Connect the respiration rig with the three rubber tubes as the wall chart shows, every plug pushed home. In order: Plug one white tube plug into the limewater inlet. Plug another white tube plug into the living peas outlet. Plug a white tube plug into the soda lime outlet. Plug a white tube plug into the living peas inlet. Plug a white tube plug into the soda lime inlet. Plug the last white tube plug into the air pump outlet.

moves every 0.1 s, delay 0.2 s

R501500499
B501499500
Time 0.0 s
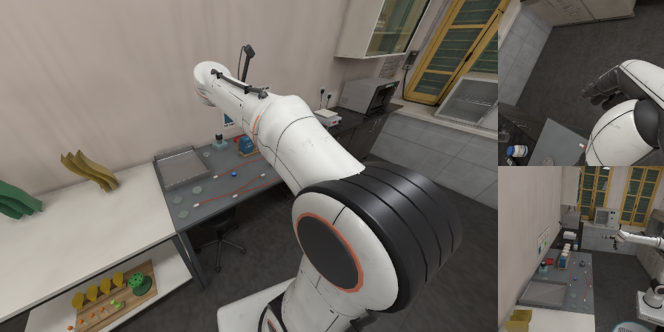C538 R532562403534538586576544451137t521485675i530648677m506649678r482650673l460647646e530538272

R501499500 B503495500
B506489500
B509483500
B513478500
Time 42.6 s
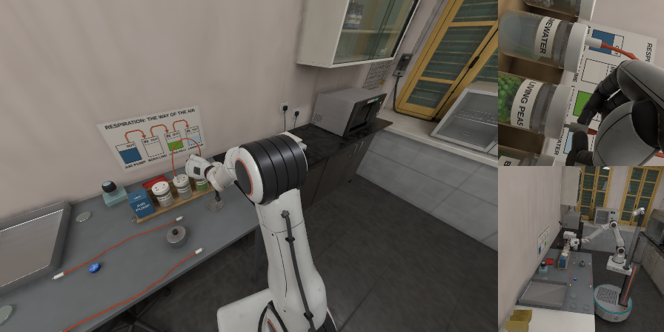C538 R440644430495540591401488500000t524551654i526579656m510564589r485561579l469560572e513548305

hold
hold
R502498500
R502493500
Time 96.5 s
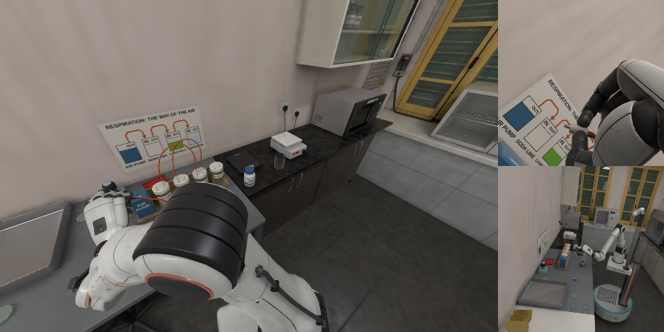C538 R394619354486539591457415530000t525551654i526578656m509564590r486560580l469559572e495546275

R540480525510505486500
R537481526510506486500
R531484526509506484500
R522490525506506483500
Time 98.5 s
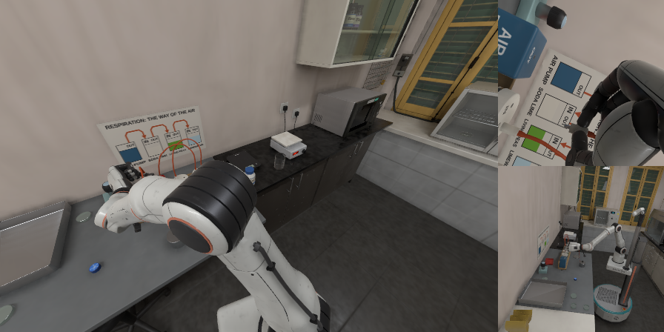C538 R392622390521522595402497522000t525551654i526578656m509564590r486560580l469559572e492549286

R501499499499499501500t502510495i500492497m500501497
Rt502509495m500500499
Ri501493497
Rm500499501r500500501l501499501
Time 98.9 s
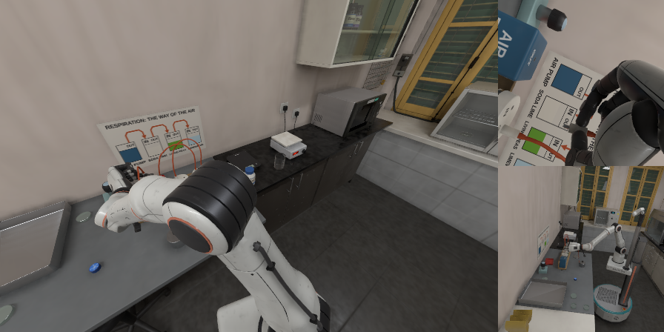C538 R391623390520523595402497521000t525551654i527578656m509565588r486562578l468560571e492549286

Ri501492496m500500501
hold
hold
hold
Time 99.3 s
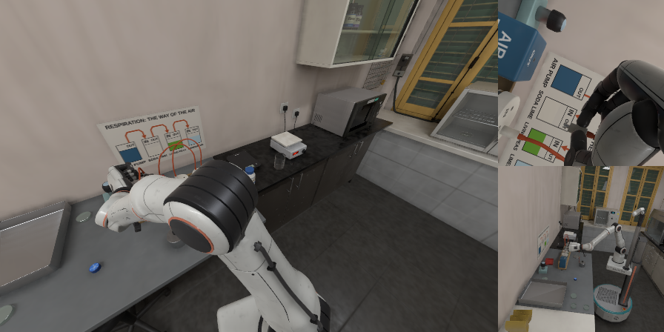C538 R391623390519523595402497521000t526551654i526579657m509564588r486561579l469559572e493549286

hold
R502508505497500500500
R502517509493500500500
R502524512491500500500t501510495i502491495
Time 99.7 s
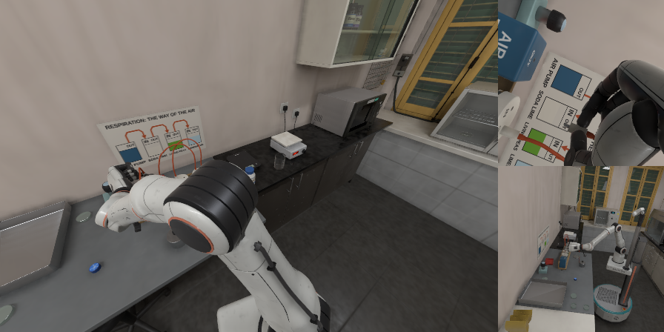C538 R391623390519523595402497521000t526551654i526579657m509564588r486562579l469559572e493549286

R502525511491499501500t500512495i502489494
R503525509494499501500t501514493i503487492
R502520505497499501500t501516492i503485491
R501516502i503486492
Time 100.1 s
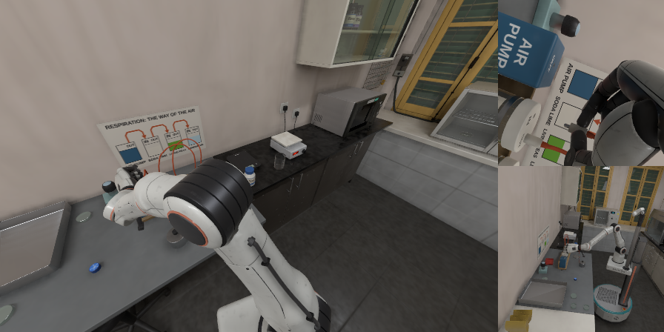C538 R392633395519534592402499521000t526551654i526579657m509564588r486562579l469559572e491551290

R501510501t501511495i502490495m500500499r499501499l500501499
R502505500t501508496i502492496r499500499
Ri501492496m499500500
Rm500500501l501499501
